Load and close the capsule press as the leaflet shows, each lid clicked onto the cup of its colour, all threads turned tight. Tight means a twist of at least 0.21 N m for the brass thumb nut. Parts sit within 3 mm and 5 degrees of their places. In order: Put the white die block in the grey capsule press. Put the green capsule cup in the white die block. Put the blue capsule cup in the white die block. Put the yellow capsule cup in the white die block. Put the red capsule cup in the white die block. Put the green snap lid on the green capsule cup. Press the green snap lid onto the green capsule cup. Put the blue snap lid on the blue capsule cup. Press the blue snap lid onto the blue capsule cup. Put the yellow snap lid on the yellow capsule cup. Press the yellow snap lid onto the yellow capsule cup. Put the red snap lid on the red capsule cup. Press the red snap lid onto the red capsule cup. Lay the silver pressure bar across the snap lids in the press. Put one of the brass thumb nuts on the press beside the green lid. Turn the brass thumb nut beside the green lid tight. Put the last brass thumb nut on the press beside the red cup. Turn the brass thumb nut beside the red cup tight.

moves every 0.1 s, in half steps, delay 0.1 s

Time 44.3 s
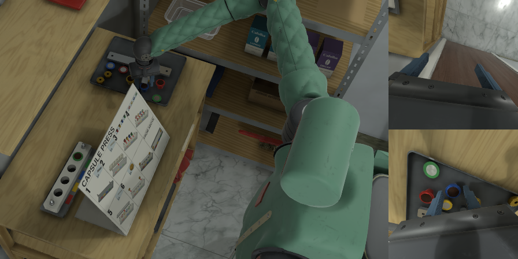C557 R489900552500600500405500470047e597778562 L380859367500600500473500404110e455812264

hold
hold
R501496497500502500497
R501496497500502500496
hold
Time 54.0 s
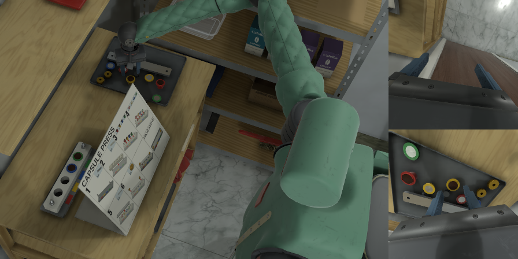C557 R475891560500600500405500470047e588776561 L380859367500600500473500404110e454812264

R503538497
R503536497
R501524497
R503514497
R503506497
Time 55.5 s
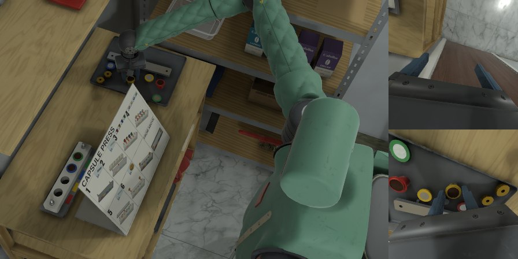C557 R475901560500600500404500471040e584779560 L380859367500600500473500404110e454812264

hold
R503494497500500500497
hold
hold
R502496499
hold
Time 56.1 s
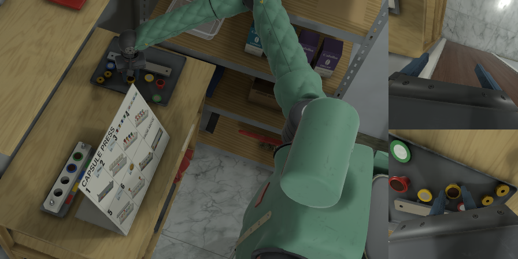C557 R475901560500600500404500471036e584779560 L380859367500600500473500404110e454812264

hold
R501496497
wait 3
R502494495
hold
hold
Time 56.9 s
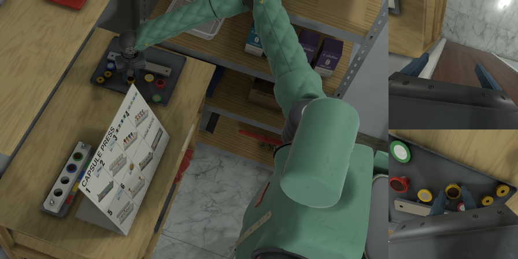C557 R475901560500600500404500471036e584779560 L380859367500600500473500404110e454812264

hold
R501484497
R500468496
R495458487
R485454474e472488496
R471460449500498500500e456486492
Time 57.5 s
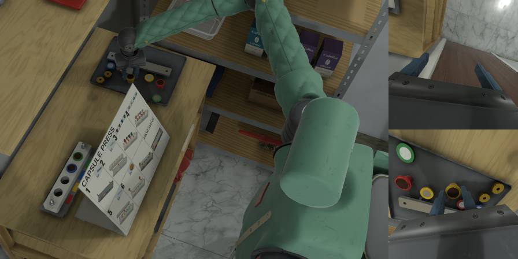C557 R474894558500600500404500471036e585776561 L380859367500600500473500404110e454812264

R455464428
R449470413
R451476412
R452474409e428496482
R454476409e427494480
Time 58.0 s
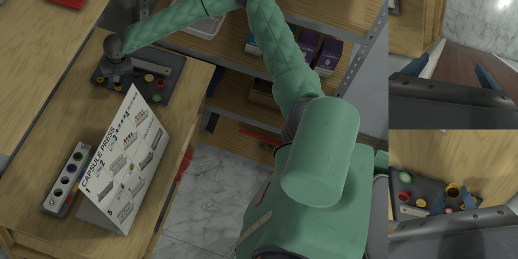C557 R461887538500600500405500470036e572774558 L379859367500600500473500404110e455811264

R455476406500498500500e421496476
R457478405e420498474
R458480407e421500472
R458484403e418504469
R461486404e418500464
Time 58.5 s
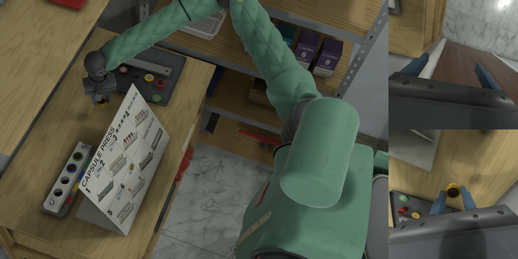C557 R449882512500600500405500469036e555772552 L380859367500600500473500404110e454812264

R463488405
R465490404
R466490401501498502500
R468492401e421506455
R471494402e419508451
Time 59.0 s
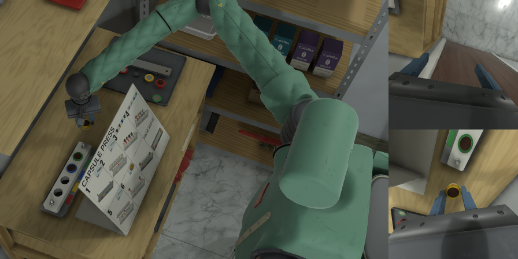C557 R439880485500600501405500469036e537771542 L380859367500600500473500404110e454812264

R471496397e421512448
R473500397e421514444
R474500398498498501500e423514443
R475500402
R480502415
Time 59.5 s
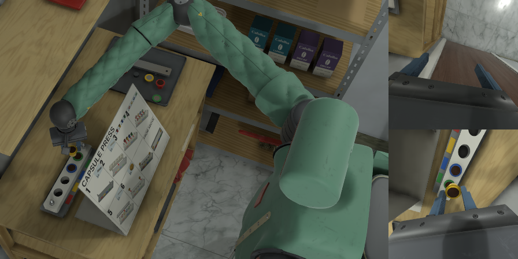C557 R430880455500600500405500468036e519772530 L380859367500600500473500404110e454812264

R486502428
R491502447
R496500465
R499498481
hold
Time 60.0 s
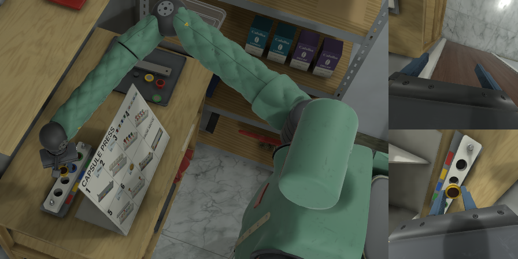C557 R428881442500600500405500468036e512774522 L380859367500600500473500404110e455811264

hold
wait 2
R503498501
R503498503
hold
hold
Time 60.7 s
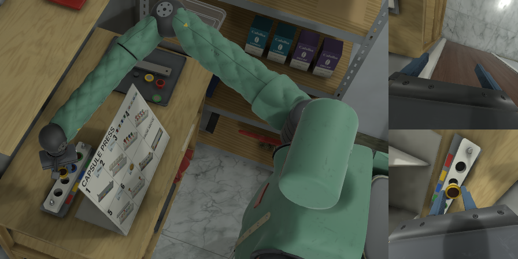C557 R427881442500600500405500468036e512774522 L380859367500600500473500404110e455812264

R503498501
hold
R503502501
R501524502
R499546503502498499500e481530480
R501554502
R503546501500500500500
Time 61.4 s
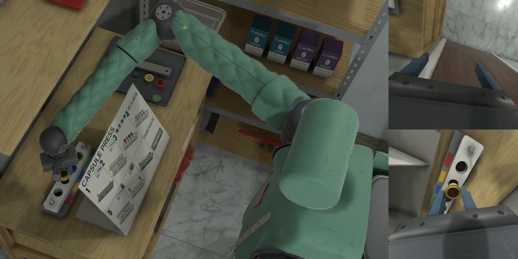C557 R427889443500600500406500467036e510778520 L380859367500600500473500404110e454812264

R504532500
R503520501
R503512501
R503508501500500500508
hold
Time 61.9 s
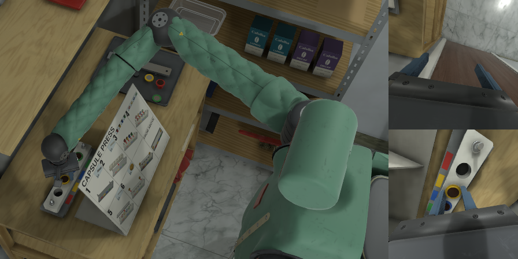C557 R427896443500600500406500467036e510782520 L380859367500600500473500404110e454812264

hold
hold
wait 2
R503480501
R502458504500500500503
R500438515
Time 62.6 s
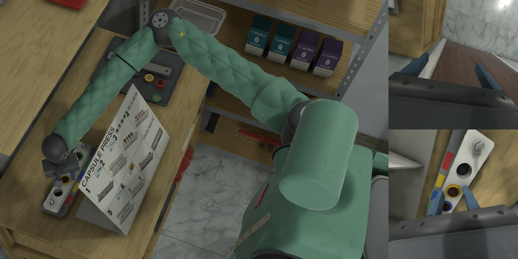C557 R427893443500600500406500467044e510780521 L379859367500600500473500404110e454812264

R502430532e512472513
R502448564e524478522 Le496494517
R503476592500502500500e532494530 Le495508519
R506490605
R506488605
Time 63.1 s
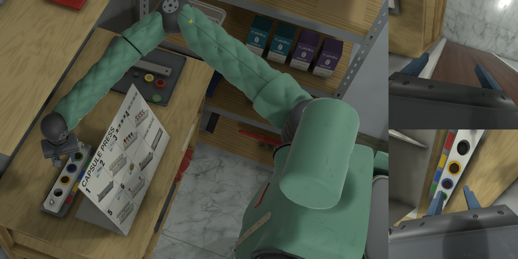C557 R427882462500600500405500468047e521773530 L380859367500600500473500404110e455812264

R511492601
R518492603
R524492600e543502530
R527494599e539498527
R533496597
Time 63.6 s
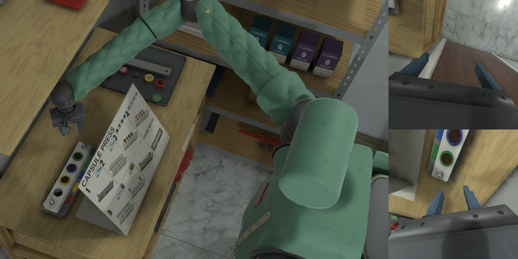C557 R432881490500600500405500468047e536772542 L380859367500600500473500404110e455812264

R537496595500502500500
R543498590
R549498588
R557500587e551504525
R562502583e550500523
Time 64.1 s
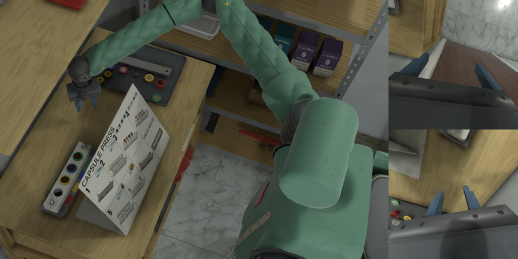C557 R444881516500600500405500469047e554772551 L380859367500600500473500404110e455812264

R567504579
R573506574502502499500
R577506568
R580508564
R583510559500500500500
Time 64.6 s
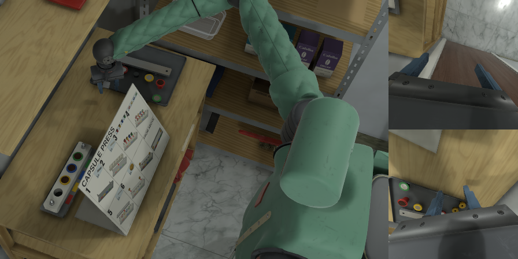C557 R461883535500600500405500469047e577773559 L380859367500600500473500404110e455812264

R585510554e564504513
R587510549e560500510
R590510545
R595512543500502500500
R594514539
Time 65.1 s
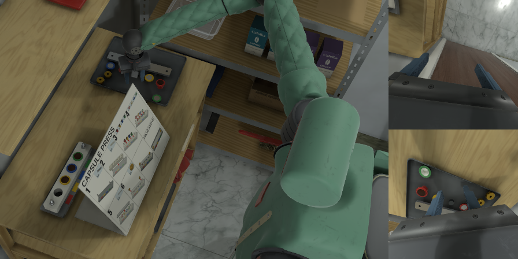C557 R485887550500600500405500470047e601775562 L380859367500600500473500404110e455812264

R582512531
R569508521
R551506514
R536504509
R519498503
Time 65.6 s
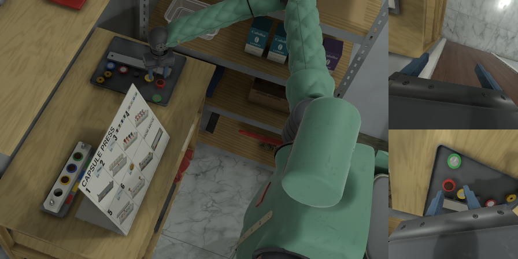C557 R504891557500600500405500470047e617776562 L380859367500600500474500404110e455812264

R506496500
hold
hold
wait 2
R500496496
R500494496
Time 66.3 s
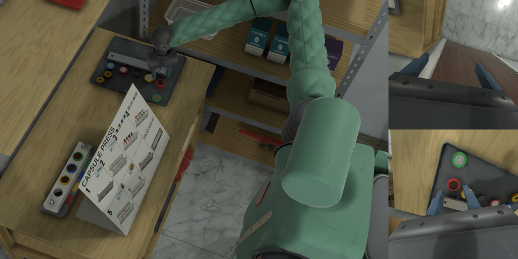C557 R505891558500600500405500470047e618776562 L380859367500600500473500404110e454812264

hold
hold
hold
R503520497
R503542497500502500500
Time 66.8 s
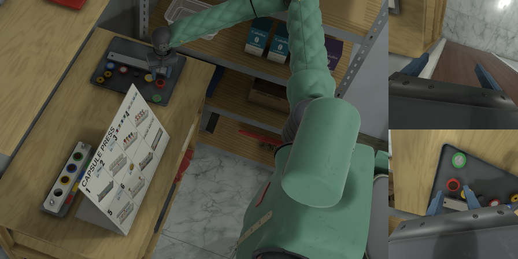C557 R505894557500600500404500470047e617777562 L380859367500600500474500404110e455812264

R501540497
R501524497
R503514497
R503508497e470500501
hold
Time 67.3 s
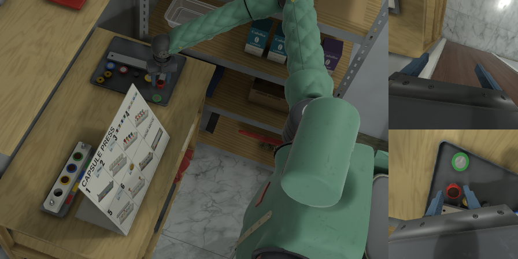C557 R505901557500600500404500471047e613778562 L380859367500600500473500404110e455812264

hold
hold
R501496497500500500497
R501496497500500500496
hold
R502496499502500499497
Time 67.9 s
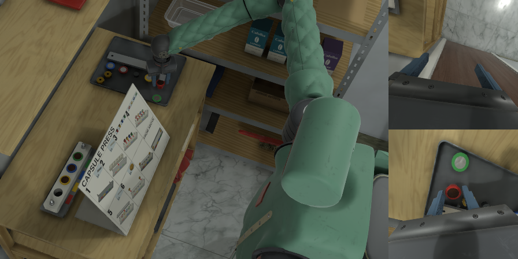C557 R505901557500600500404500471043e613777562 L380859367500600500473500404110e455812264

hold
R501496497500500500497
hold
R501496497500500500497
hold
hold
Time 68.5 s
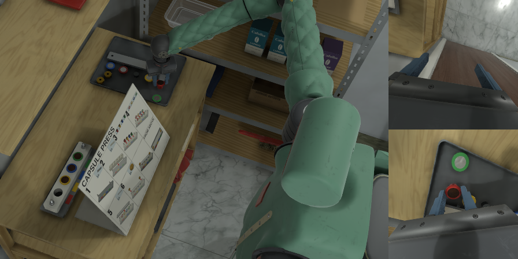C557 R505901557501600500404500471036e612777562 L380859367500600500473500404110e455812264

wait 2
R503484497
R499470498
R487462495
R470460491
R439470484
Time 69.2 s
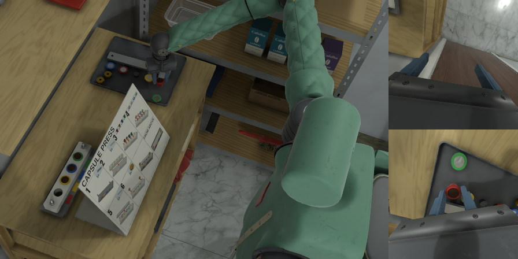C557 R503895557500600500404500471036e612777562 L380859367500600500473500404110e455812264

R417482476500498500500e399492500
R403488468
R402488466
R407490462
R410488459
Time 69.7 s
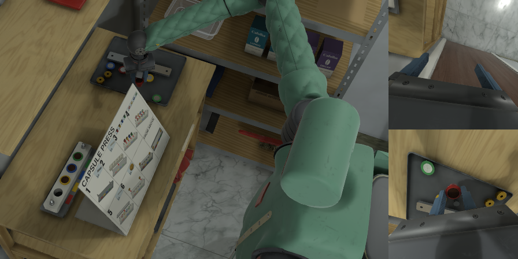C557 R479892550501600500405501470036e588775561 L379859367500600500473500404110e454812264

R412488454
R412488449e392504475
R415490446e393500470
R416488443501498502500
R422490437
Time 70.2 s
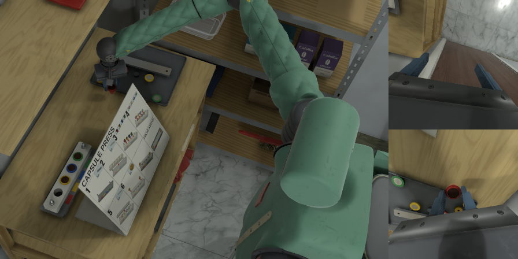C557 R452889535500600500405500470036e564775555 L379859367500600500473500404110e455811264

R424488430
R431486427
R436488422e409506457
R439488415e408506454
R444486411e414510453
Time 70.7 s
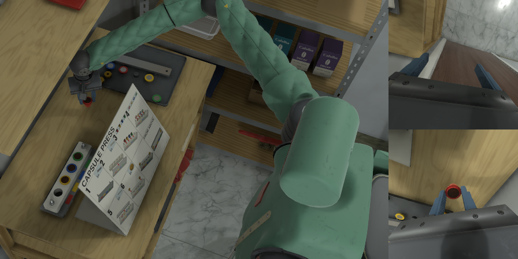C557 R434888517500600500405500469036e543775546 L380859367500600500473500404110e455812264

R454488409e420508453
R462488407500498500500
R468488401
R474492400
R478488399
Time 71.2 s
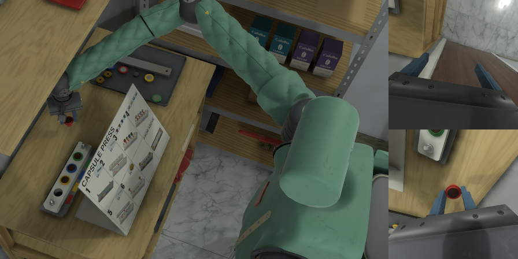C557 R423885491500600500405500469036e527775536 L380859367500600500473500404110e455811264

R485490400e436504450
R491490400
R496488396
R501490398
R506490398500498500500
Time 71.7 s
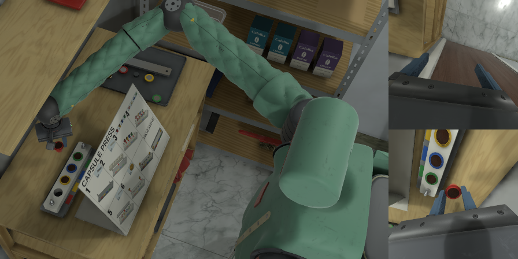C557 R419883463500600500405500469036e515774525 L380859367500600500473500404110e455811264

R509490399e449506449
R510490399
R514492412
R514494429
R512494450
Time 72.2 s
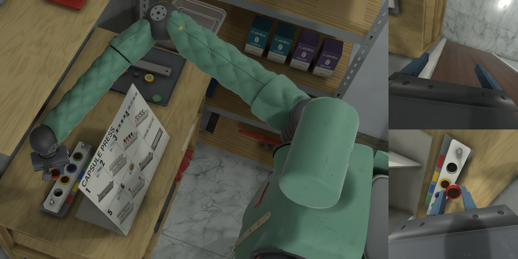C557 R422882437500600500405500468036e506773516 L379859367500600500473500404110e455811264

R510494466
R507496484
hold
hold
hold
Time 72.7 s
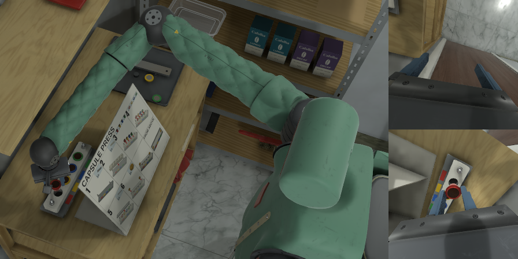C557 R423881430500600500405500468036e504773514 L380859367500600500473500404110e455811264

hold
hold
R503498503
R504498505
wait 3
R502522499
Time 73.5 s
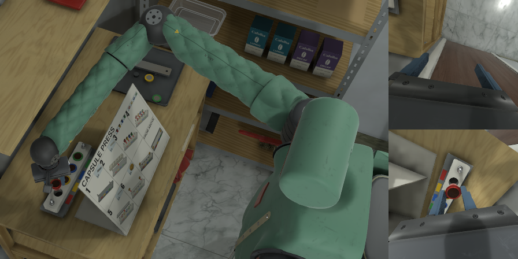C557 R423882431500600500405500468036e504773514 L380859367500600500473500404110e455811264

R503548501500498500500e486536482
R503554501e485540480
R503546501e485536480
R503534501
R503522501
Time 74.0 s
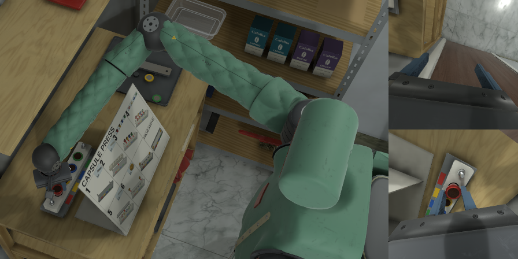C557 R423894431501600500406501467036e502780511 L379859367500600500473500404110e455812264

R503512501
R504508500501500502508
hold
hold
hold
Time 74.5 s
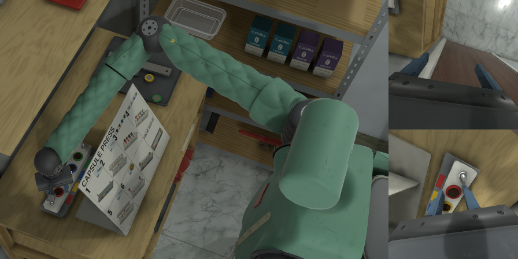C557 R423896431500600500406500467044e502781511 L380859367500600500473500404110e455812264

hold
hold
R503482507500504500500
R508466519500508500500
R514464544500508500500
R522472569500508500500
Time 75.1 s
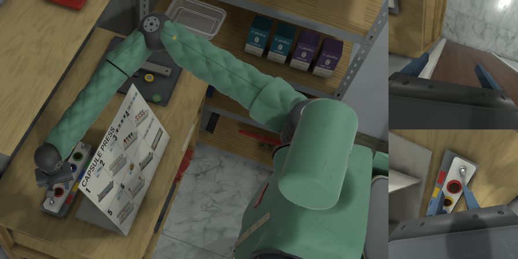C557 R425892435500600501404500471044e505778515 L379859367500600500473500404110e455812264

R527480588500510500500
R530488594500510500500e548498548
R531492597500508500500e549496547
R529492596500508500500e544500540
R529492596499508498500e549506541
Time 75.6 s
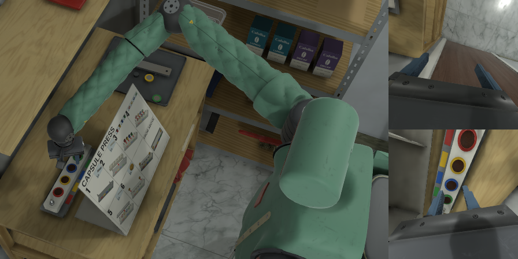C557 R432889461500600500402500479044e521775530 L380859367500600500473500404110e455812264

R529488596500508500500e551500540
R533492597500510500500
R534494594500508500500
R532490595500508500500
R533492592502508499500e543500526
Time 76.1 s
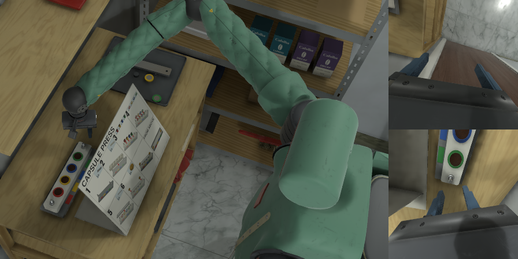C557 R440887487500600499401500487044e539773543 L380859367500600500473500404110e454812264

R536494593502510499500
R535494591500508500500
R539496590500508500500
R543496590500508500500e545504520
R546498587502508499500e542500518
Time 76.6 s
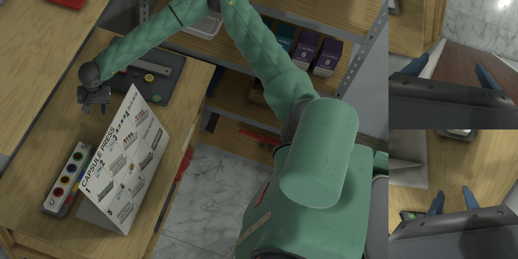C557 R449887513500600499400500495044e556773552 L380859367500600500473500404110e455812264

R550498585502510499500
R556500583500510500500
R562500578500508500500
R571502573500508500500
R576506560502508499500e555502514
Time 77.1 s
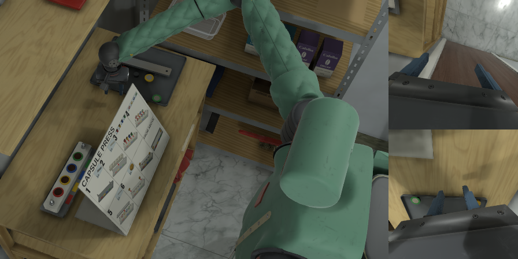C557 R465888536500600499400500504044e577774559 L380859367500600500473500404110e455812264

R584508546502508499500e557500511
R592510534500510500500
R597512521500510500500
R597514506500508500500
R584510494500508500500
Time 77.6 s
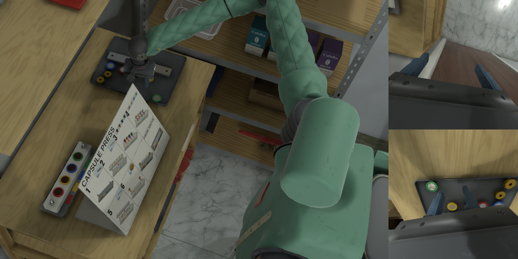C557 R492892545500600500401500513044e600775562 L380859367500600500473500404110e455812264

R571508488502508499500
R550506486502508499500
R534504488499508498500
R517500495
R507498495500502500500
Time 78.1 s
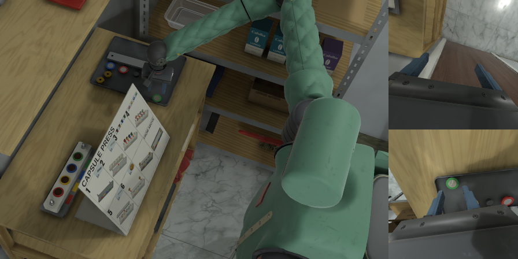C557 R502894543500600500402500519044e611776562 L380859367500600500473500404110e454812264

hold
R501496497
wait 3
R500494496
hold
R500496496
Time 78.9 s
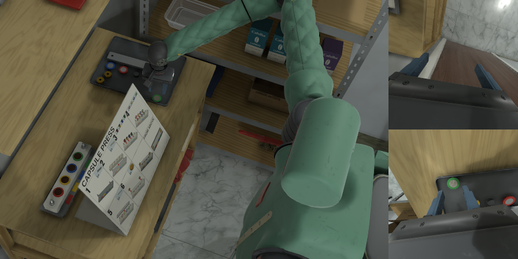C557 R502894542500600500402500519044e611776562 L380859367500600500473500404110e454812264

hold
hold
R502508499
R502522499
R501536497
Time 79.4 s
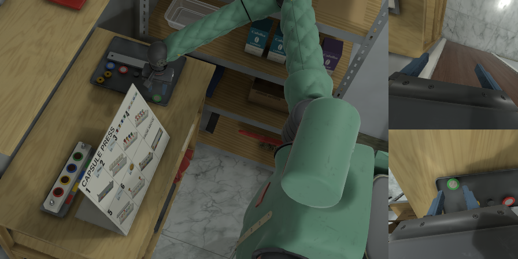C557 R502896542500600500402500519044e610777562 L380859367500600500473500404110e454812264

R501544497
R502536499
R504524498
R501512497
R503508497
